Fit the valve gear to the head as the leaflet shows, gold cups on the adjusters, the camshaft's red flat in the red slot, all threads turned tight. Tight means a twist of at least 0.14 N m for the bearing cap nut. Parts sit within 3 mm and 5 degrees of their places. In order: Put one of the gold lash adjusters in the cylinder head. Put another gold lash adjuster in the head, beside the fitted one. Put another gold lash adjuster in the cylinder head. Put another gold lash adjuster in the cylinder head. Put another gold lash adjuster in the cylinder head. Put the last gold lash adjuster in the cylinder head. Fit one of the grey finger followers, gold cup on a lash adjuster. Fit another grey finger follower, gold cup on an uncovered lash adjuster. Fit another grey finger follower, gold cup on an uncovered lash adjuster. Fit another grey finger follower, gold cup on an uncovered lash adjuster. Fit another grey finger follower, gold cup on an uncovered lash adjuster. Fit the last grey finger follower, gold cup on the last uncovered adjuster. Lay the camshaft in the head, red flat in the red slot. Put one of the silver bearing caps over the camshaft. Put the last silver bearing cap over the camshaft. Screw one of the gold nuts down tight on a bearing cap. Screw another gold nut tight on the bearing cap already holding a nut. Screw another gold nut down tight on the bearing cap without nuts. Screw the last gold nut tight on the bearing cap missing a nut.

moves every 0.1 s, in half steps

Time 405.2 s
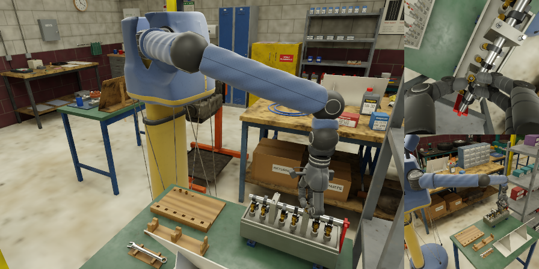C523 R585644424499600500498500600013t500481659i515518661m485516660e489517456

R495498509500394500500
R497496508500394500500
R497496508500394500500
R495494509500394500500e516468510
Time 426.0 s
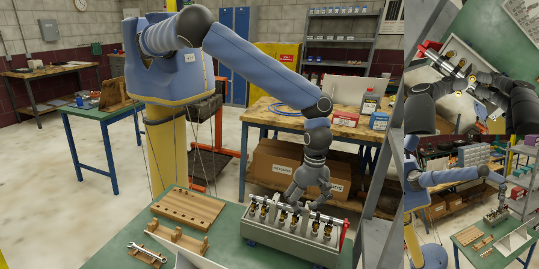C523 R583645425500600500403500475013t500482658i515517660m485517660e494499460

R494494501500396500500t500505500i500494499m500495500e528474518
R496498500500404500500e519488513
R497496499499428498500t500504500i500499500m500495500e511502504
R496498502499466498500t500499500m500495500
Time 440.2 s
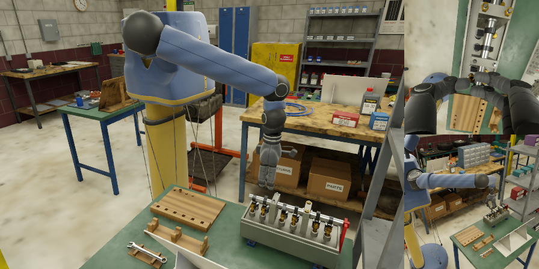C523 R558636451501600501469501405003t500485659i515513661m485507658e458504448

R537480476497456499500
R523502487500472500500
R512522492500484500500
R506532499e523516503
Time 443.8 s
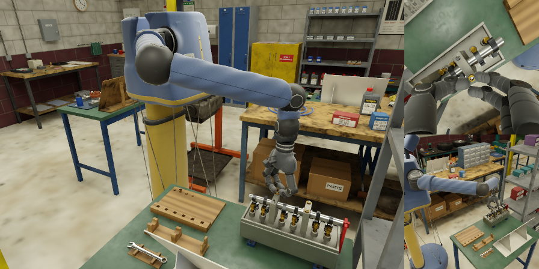C523 R566644447499600500468500595000t500486659i515514661m485503657e464525448

R499498498500598500500
R497498497500598500500
R497498497500598500500e498524501
R495498498498598501500
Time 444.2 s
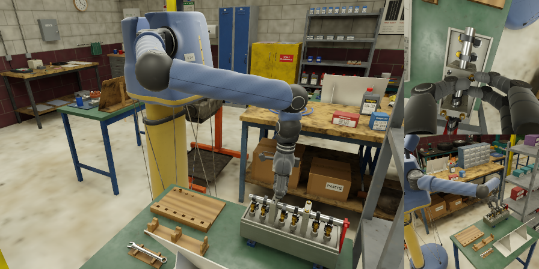C523 R566644446499600500541500591000t500486659i515514661m485503657e463530448

R494498501498598501500
R494500501499598498500e491520500
R492500502499598498500
R493498503500598500500
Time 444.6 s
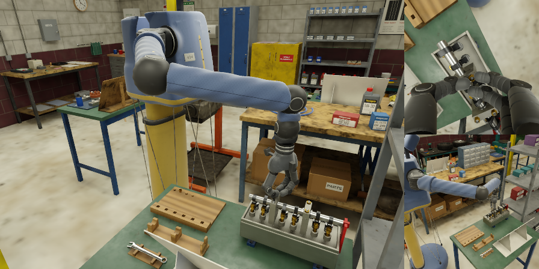C523 R565644445500600500592500540000t500486659i515514661m485503657e461534448

R493500503500598500500
R494500505500596500500e494518501
R492500506500594500500e496514500
R494500507500594500500
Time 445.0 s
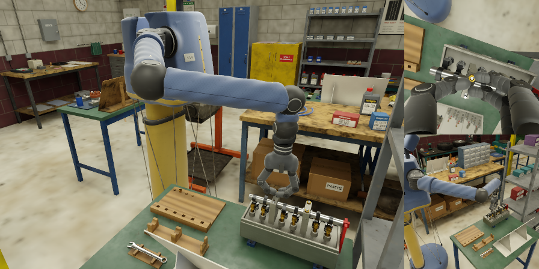C523 R564644445500600501595500469000t500486659i515514661m485503657e459537448

R494500507500594500500
R495500509500594500500t500507496i500490495
R496500511500594500500t500503498i500496498e496516502
R498500510500594500500t500499500i500501500e496512502
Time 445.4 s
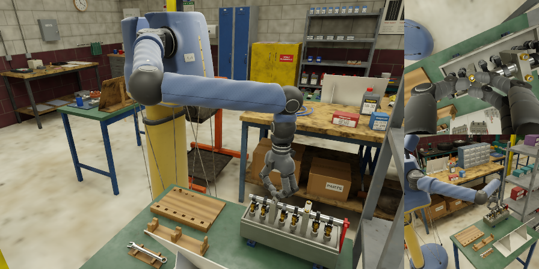C523 R563644446500600501551501414000t500486659i515514661m485503657e457541448

R498500510500576500500t500498500i500502500m500502500e503508501
R499500507500538500500t500496500i500504500m500504500
R500496504500510500500t500495500i500505500m500505500
Rt500497500m500510502
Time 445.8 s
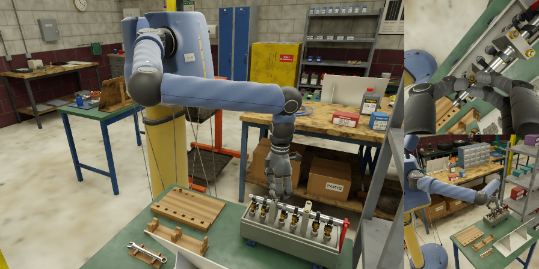C523 R562644447500600501519501402007t500483659i515517661m485506657e456542448

Ri500501499m500509502
Ri500499499m500508502
Ri500498499
Rm500502501
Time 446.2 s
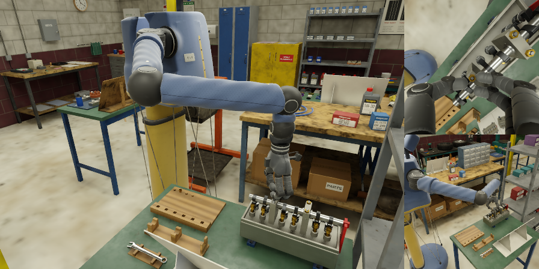C523 R562644447500600501519501402013t500481659i515517660m485516659e456542448

R500496504m500501501
hold
hold
R501496502500464500500e510470498
R502496499500426500500
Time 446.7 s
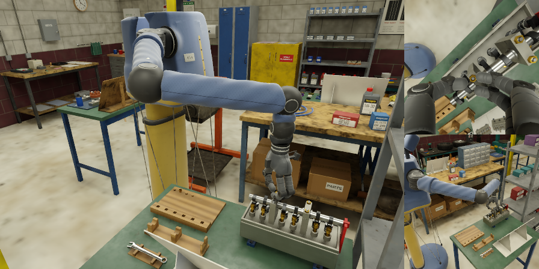C523 R562644446500600501537501407013t500481659i515517660m485516660e457539448

R505494496500410500500e511472499
R504498498500406500500
R505496497498404501500
R504496500498404501500e512484501
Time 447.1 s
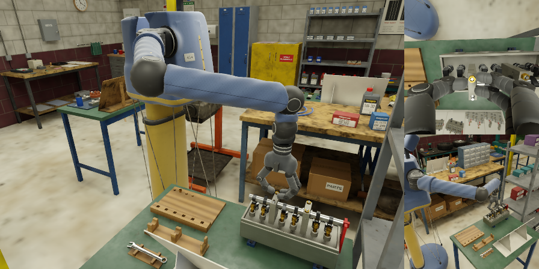C523 R564644445499600501588501453013t500481659i515517660m485516660e459534448

R504496500500404500500
R505496502500404500500
R506496504500404500500e516484501
R504494505500402500500
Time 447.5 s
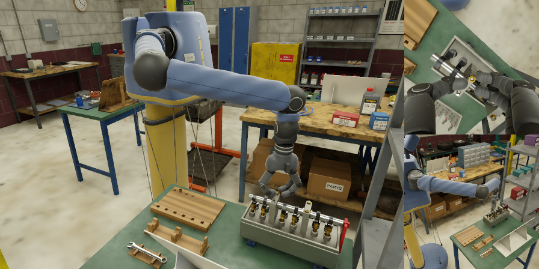C523 R565644445499600501597501524013t500481659i515517660m485516660e461530448

R505496506500402500500e516480501
R507496506500404500500e519478502
R506496508500402500500
R503496507500400500500
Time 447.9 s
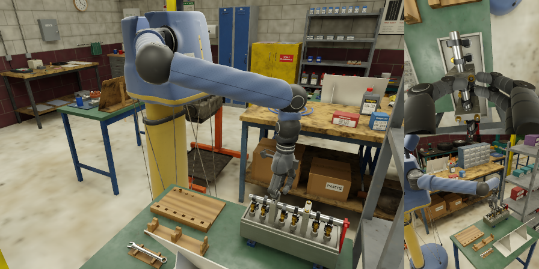C523 R566644446499600500555500584013t500481659i515517660m485516660e464525448

R500498509500400500500
R500496509500400500500e509480500
R502496508500398500500e512474501
R500494509500398500500e507478501
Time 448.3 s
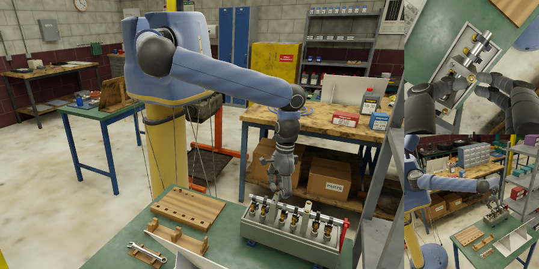C523 R566644447499600500482500598013t500481659i515517660m485516660e466520449

R499496512499400498500e505478502
R496498511500400500500
R497496508500402500500
R496496506500408500500
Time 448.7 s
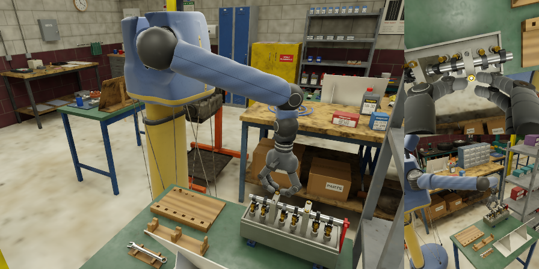C523 R565644449500600500420500560013t500481659i515517660m485516660e466514449

R494496505500414500500e500494500
R494496505500412500500
R493498503500406500500
R495496503499404498500
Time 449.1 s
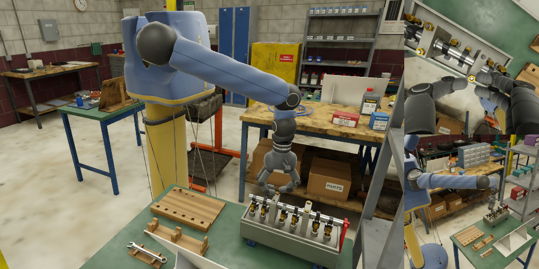C523 R564644449500600500400500496013t500481659i515517660m485516660e466511449

R495496503499404498500
R494496501500404500500t500506500i500495500m500495500e509476505
R494496501500404500500
R496496500500410500500i500495500m500495500
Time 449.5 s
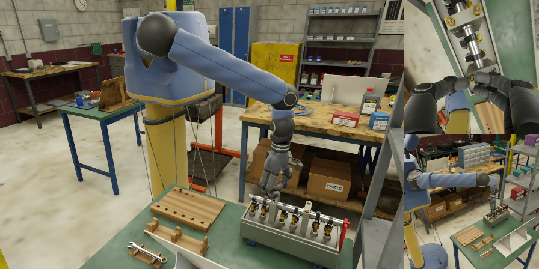C523 R563644448501600501428501431006t500485659i515514661m485513660e467505450

R496496500500444500500t500501500i500499500m500495500
R498496501500480500500t500499499m500495500
Rt500501498i500498498m500499499
Rt500505496i500495497m500499498
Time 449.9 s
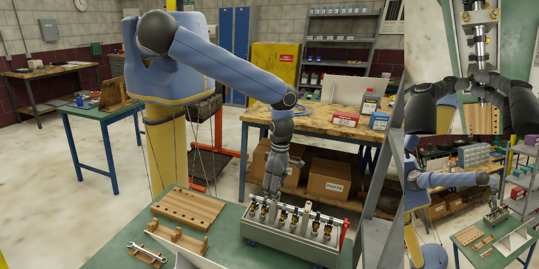C523 R563644448501600501441501420004t500485659i515513660m485509660e467503450

R500498504500508500500t500508495i500493496m500497497
R503496505500540500500t500509495i500492496m500496497
R503496507500576500500e501524497
R505498506500594500500i500491496e498528496
